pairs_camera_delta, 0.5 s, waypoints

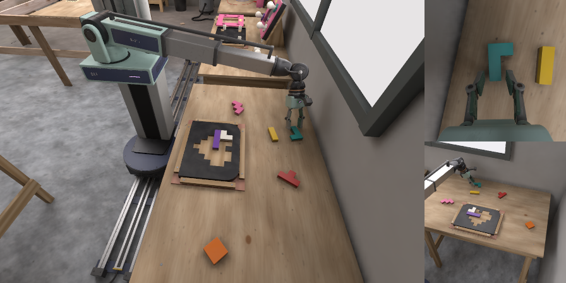R 368 -73 898, 8 93 36, -98 13 -12, 43. Camera 642, 0 -67 -74

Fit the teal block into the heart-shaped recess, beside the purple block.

position x=+0 y=+0 z=+0 grip=-30
